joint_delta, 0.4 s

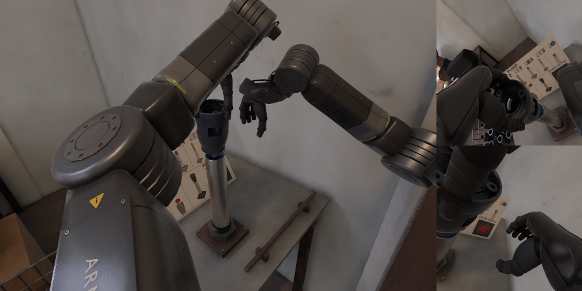R joints 69 21 -42 90 29 -92 39, 619 -135 382, 18 0 -98, 98 0 18, 56, tips 15 11 124, 21 83 126, 4 82 125, -13 82 122, -27 85 109. L joints 99 -1 -69 61 43 -100 68, 611 -20 464, 10 3 -99, -95 -31 -10, 81, tips 15 0 124, 22 -95 125, 4 -96 125, -12 -93 122, -27 -91 108. Torso joints 323. Base. Camera 117 183 665, 80 -33 -50, -42 -90 -7

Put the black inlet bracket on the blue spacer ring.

R500500501501500500500501t500499500i500500500m500500500r500500500l500500500 L490497495503491502513485t501452492i498528499m501515499r501507500l500500500 B500500500
